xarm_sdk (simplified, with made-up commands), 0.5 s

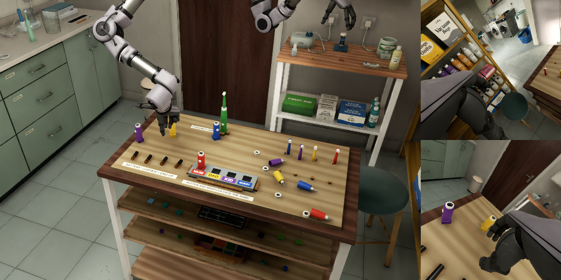R 152 -416 131, 0 -4 -100, -46 89 -4, 43, tips 15 18 124, 23 76 126, 5 76 125, -11 40 66, -27 38 59. L 520 279 460, 0 0 -100, -100 0 0, 96, tips 15 12 123, 26 -105 124, 5 -106 125, -16 -106 122, -40 -102 103. Base. Camera 1067 -1268 953, -51 64 -58, 78 62 0
right.set_servo_cartesian([152.2, -416.0, 130.7, -177.8, -1.0, -152.6])
right.set_gripper_position(383)
right.move_thumb(15.3, 17.8, 124.4)
right.move_index(23.1, 76.2, 125.7)
right.move_middle(5.0, 75.8, 125.3)
right.move_ring(-11.3, 40.1, 65.7)
right.move_little(-27.1, 37.6, 59.3)
left.set_servo_cartesian([519.5, 278.7, 460.5, 179.8, 0.1, -90.0])
left.set_gripper_position(850)
left.move_thumb(15.0, 12.0, 123.1)
left.move_index(25.9, -105.4, 124.4)
left.move_middle(5.0, -106.2, 125.3)
left.move_ring(-16.1, -106.3, 121.7)
left.move_little(-39.7, -102.0, 103.2)
base.move(0.0, 0.0, 0.0)

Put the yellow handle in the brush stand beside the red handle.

right.set_servo_cartesian([153.4, -416.3, 131.2, -177.6, -1.1, -152.5])
right.set_gripper_position(384)
right.move_thumb(15.4, 17.9, 124.4)
right.move_index(23.1, 76.3, 125.6)
right.move_middle(5.0, 75.9, 125.3)
right.move_ring(-11.5, 40.1, 65.8)
right.move_little(-27.1, 37.6, 59.4)
left.set_servo_cartesian([520.1, 278.4, 460.9, 180.0, 0.0, -90.0])
base.move(-3.2, 6.0, -2.4)
